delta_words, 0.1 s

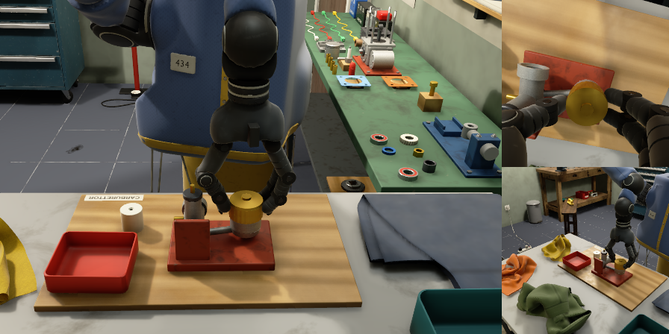R 5 461 707, 0 100 0, 98 0 21, 46, tips 0 -34 176, 15 34 177, -15 34 177. Camera 563, 2 49 87, 100 -3 0

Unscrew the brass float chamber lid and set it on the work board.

R right 1 near 1 ccw 25 close 15t500522493i500484496m500484496
